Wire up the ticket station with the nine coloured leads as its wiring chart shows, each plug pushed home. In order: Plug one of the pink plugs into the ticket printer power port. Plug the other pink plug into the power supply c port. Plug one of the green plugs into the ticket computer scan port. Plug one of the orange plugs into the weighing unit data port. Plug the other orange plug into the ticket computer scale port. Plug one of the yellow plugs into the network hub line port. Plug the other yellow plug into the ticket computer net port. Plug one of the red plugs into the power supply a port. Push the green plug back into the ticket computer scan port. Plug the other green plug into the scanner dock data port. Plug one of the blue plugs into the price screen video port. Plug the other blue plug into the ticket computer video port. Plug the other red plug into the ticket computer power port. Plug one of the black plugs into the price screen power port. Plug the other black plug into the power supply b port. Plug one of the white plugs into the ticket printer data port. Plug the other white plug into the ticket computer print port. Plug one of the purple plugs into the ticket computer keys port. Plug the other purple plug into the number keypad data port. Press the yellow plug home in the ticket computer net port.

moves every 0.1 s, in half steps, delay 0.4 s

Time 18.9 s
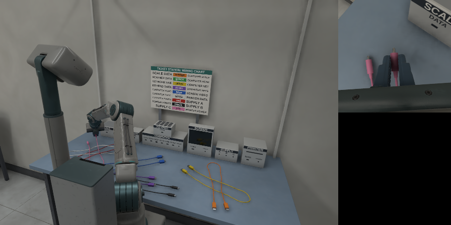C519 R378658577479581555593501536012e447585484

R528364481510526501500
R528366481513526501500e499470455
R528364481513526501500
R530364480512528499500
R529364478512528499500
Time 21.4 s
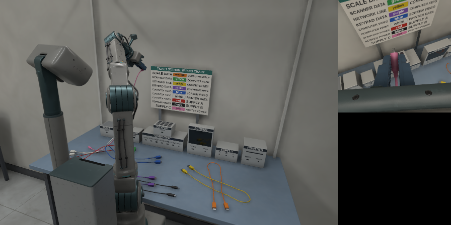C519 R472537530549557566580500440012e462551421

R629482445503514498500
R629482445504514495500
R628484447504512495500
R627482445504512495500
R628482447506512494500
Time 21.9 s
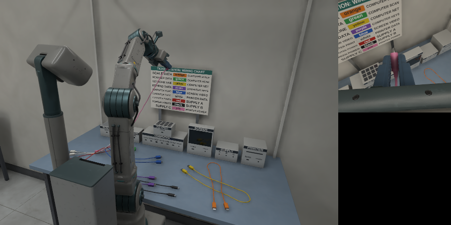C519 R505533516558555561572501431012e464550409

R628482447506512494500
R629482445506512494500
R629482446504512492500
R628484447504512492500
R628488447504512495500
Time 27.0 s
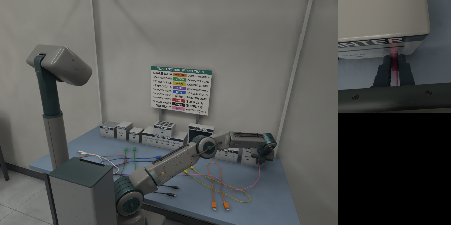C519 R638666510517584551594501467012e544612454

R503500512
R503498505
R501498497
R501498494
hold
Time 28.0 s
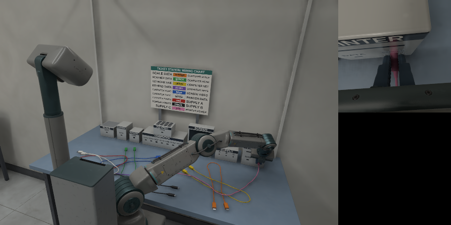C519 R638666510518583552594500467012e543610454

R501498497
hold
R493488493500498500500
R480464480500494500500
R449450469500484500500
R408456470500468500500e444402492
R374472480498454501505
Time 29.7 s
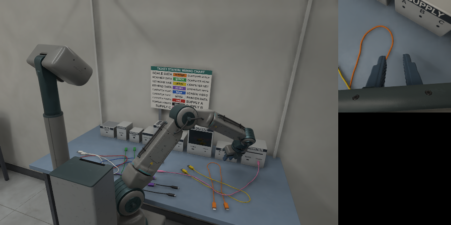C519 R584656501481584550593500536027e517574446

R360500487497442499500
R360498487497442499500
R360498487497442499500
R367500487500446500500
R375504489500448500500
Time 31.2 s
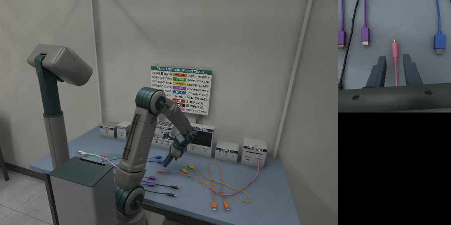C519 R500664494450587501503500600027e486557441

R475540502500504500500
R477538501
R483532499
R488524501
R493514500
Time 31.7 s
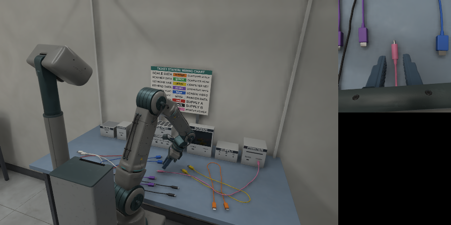C519 R498667494450587502504500600027e487558442

hold
hold
R500500500500500500473
hold
hold
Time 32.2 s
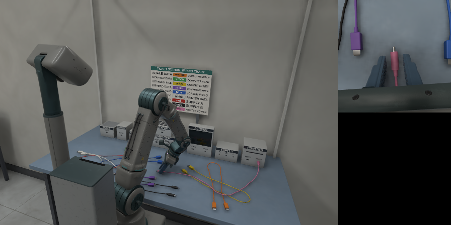C519 R494675494450587503505500600027e488559445

hold
hold
hold
hold
hold
R500466500
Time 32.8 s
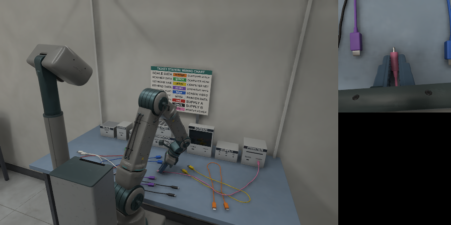C519 R494675494450587503505500600012e488559445

R506432501500504500500
R529410505500516500500
R557412510498530501500
R589440515498546501500
R613474519500558500500
R629498520500566500500
R630504519500566500500
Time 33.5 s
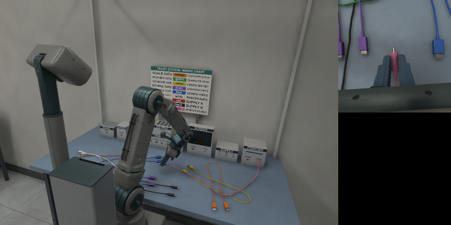C519 R498661495451587506513500599012e484556438

R629504518501566497500e535516520
R632506518501566497500
R632506518499568498500
R633506515499568498500
R633504515501566497500
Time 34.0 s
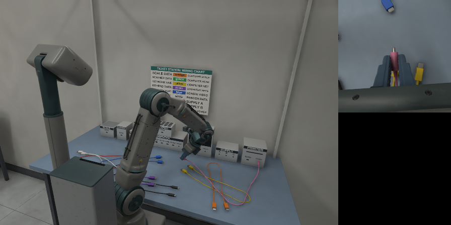C519 R528655500460587530562501579012e490557438

R633504515501566497500
R634504514499568498500
R633506513499568498500
R628510516501564497500
R619516520501556497500
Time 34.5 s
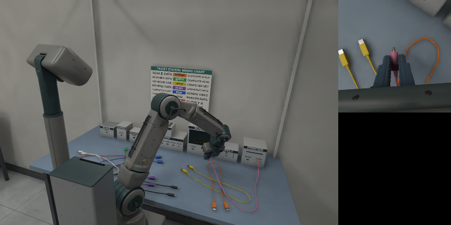C519 R562656504484587547595501530012e500563444

R591528529501542497500e534548547
R561538534499526498500
R531538532499512498500
R514530524
R503516512502502499500
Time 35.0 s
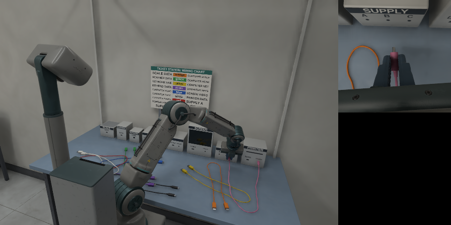C519 R595659508511587547597501476012e511572452

hold
hold
hold
hold
hold
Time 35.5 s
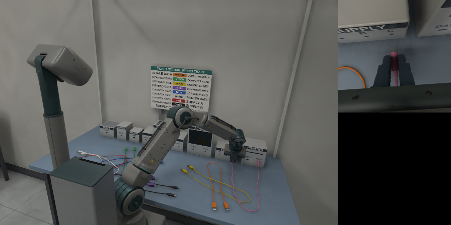C519 R601667514516587546595500467012e516580459

hold
R498500501
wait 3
R503498508
R505496516
R506498520
R506500520
R506500520
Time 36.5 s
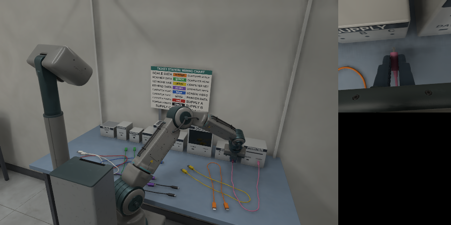C519 R601666514516587546595500467012e516580459

R507500522
R507500522
R508500523
R507500522
R507500517
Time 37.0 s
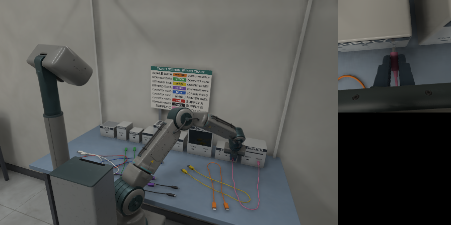C519 R603666519516587546595500467012e517583462

hold
R502500511
hold
R504500509
hold
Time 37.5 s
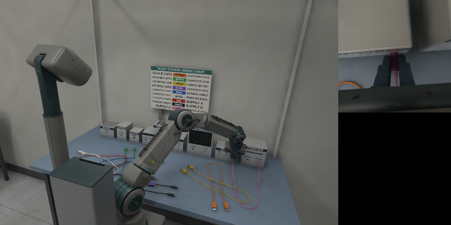C519 R604666522515588545595500468012e518585463

R501500502
R499500496
hold
hold
R498498497500500500510
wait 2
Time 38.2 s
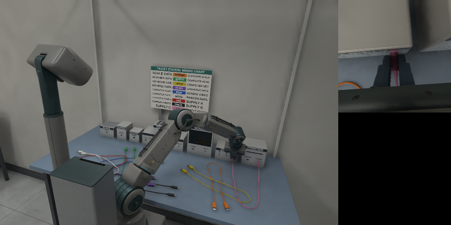C519 R604666522516587546595500467012e518584463

R501500497
R498498497
R483476489
R461454480500498500500
R420450484500494500500
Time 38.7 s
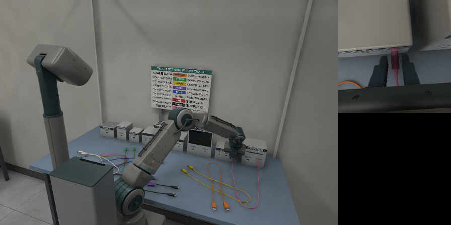C519 R603666521516587547594500467022e518584462

R384464495500492500509
R363480507500490500500e410436473
R357490513498490501500
R357496516499488503500
R358498517501488502500
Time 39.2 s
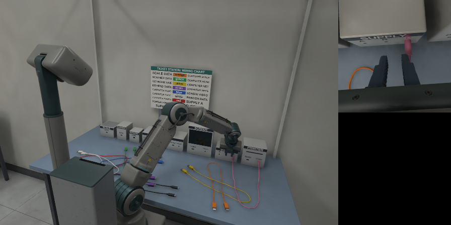C519 R592658518515587547595500470022e510576458

R360500516500490500500
R359500519498490501500
R360500523498488501500
R361500525500488500500
R361500530500488500500
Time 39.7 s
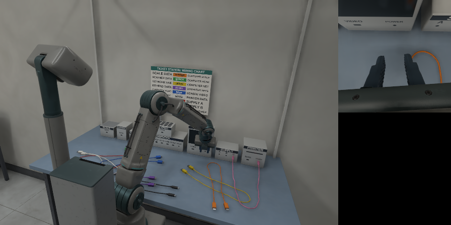C519 R555656521511587549598500479031e489561449

R362498531500490500500
R363498536499490503500
R362500538499488503500
R365500542500488500500
R365500542500488500500
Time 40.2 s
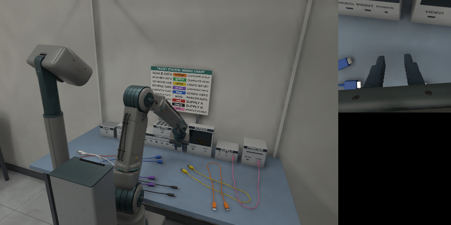C519 R518656527506587549599500489031e475555440

R365500542500490500500
R367500542500490500500e454506521
R372504542501490502500
R381510538501490502500
R406520531501492502500
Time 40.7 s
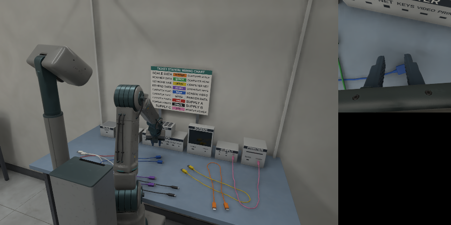C519 R482656537501587549600500498031e466554438

R427528524500494500500
R458532513500496500500
R482530505
R497520499
hold
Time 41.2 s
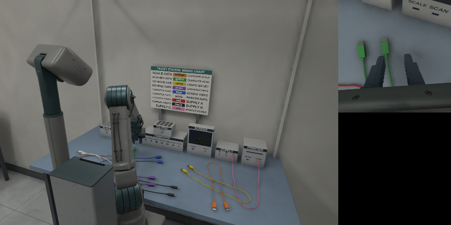C519 R453659547497587549600500506031e455557445

hold
hold
R501514512500496500500
R499530524500492500500
R500542529500494500500
R499540527500494500500
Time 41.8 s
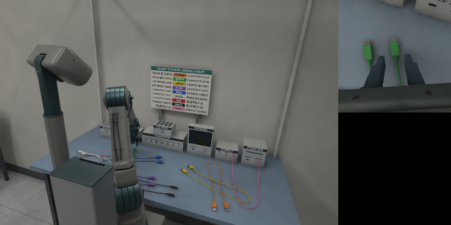C519 R449664548496587550600500507031e452559450

R498532518
R500524514
R500514507
hold
hold
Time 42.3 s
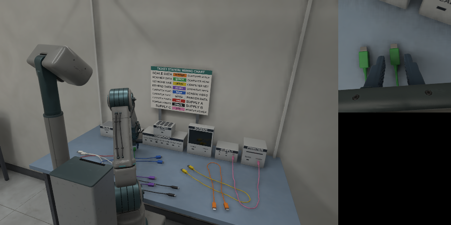C519 R448671553494587549599500512031e454563458

hold
R500502500502500499469
hold
R500502500500500500500
hold
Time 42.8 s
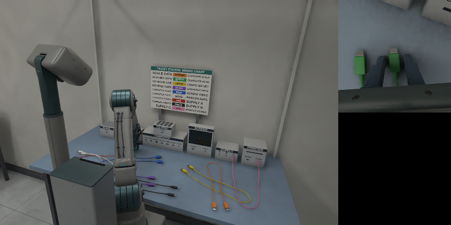C519 R448675555493587549599500513031e454564462

R501502502
hold
hold
R503468501500502500500
R505432497500504500500
R508394490500508500500
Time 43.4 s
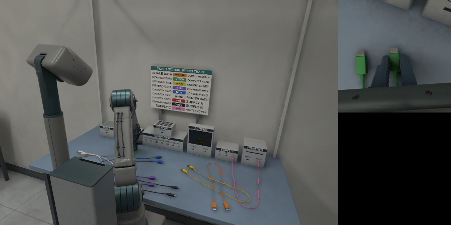C519 R448675555493587549599500513016e454564461

R513376487497514499500
R517364482497520499500
R520362480497522499500
R521364477497524499500
R522364478497526499500
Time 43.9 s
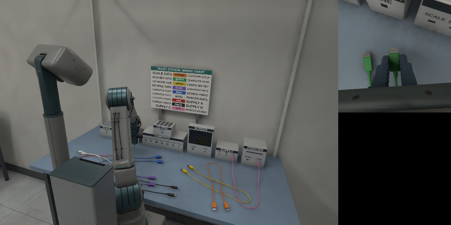C519 R449659554495587550600500509016e453560454

R522364476497526499500
R522364476496526501500
R522364476496526501500
R521364477497526499500
R522364476497526499500
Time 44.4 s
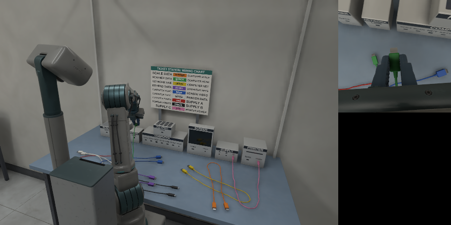C519 R454624548506588547599500488016e455554436

R524366475496526501500
R532368472496526501500
R541372468498526501500e484508527
R558378461498526501500e486508533
R571390458498526501500
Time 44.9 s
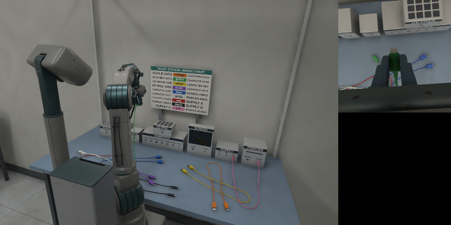C519 R460588541515589542594500466016e458552430

R589404453497526499500
R601420450497524499500
R612438448498522501500
R621454447500522500500
R627466445500520500500
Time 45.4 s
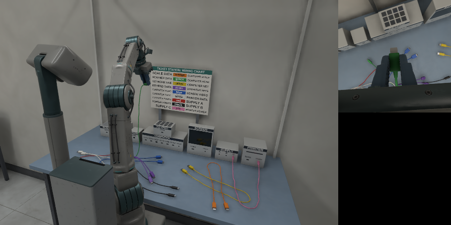C519 R475557531523590536583501445016e456554437

R628474444499518498500
R631480447502516496500
R631480447506516494500
R629478445508516490500
R632478446510516486500
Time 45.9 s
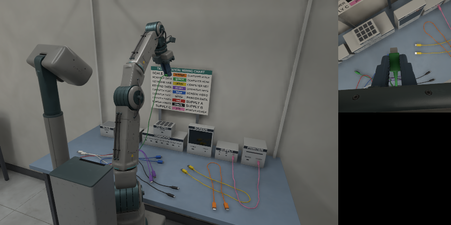C519 R505544517529591531571501430016e464556445

R632478449512516482500
R633476448516516477500
R633476448519514471500
R635472447520514465500
R635470447524514460500
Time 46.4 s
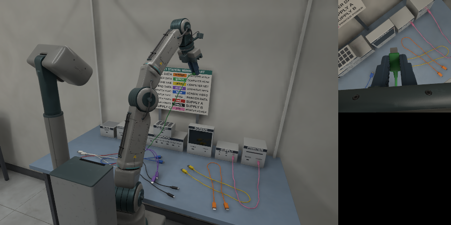C519 R539539504540586531561501421016e478557445

R637470450525514457500
R633470448524514453500e485490467
R635468447525514450500
R632468449525512450500
R627470449521512452500
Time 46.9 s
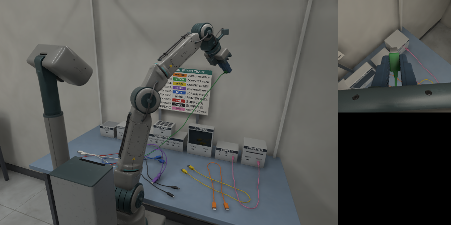C519 R574532490566565538550500414016e481555436

R597492462517508460500
R557522481513504472500
R491558511504494492500
R436588540495486511500
R407602552491482518500
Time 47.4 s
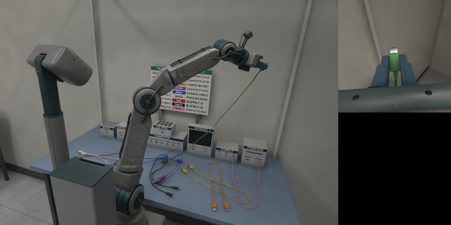C519 R608524477589525539540500408016e482554432

R406606550488482522500
R408608549487482523500
R406606550487482523500
R406604550487482520500
R408602546487482520500
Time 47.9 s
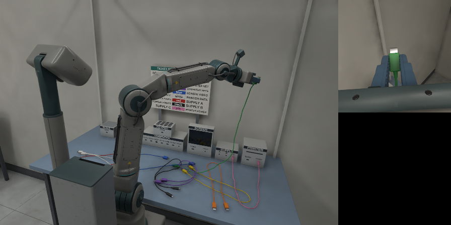C519 R599543483585525546548500412016e474551420

R407602547484482520500
R407602547484480520500
R407602547484482520500
R407602545483482518500
R406602546483482518500
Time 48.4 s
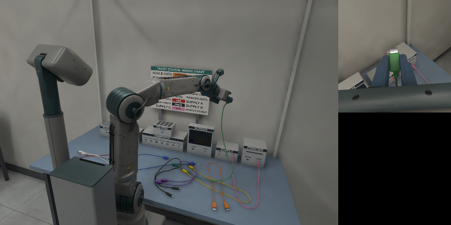C519 R575570495571545554561500421016e469551405

R406602546483482518500
R407602545482482517500
R407602545481482515500
R406600543481482515500
R403596545483482514500
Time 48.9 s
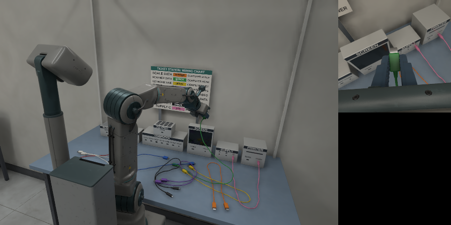C519 R551597507553563556573500432016e468551403

R403590550484482513500
R402584555485484510500
R398578560488484508500
R396572564492484506500
R396564567493486504500
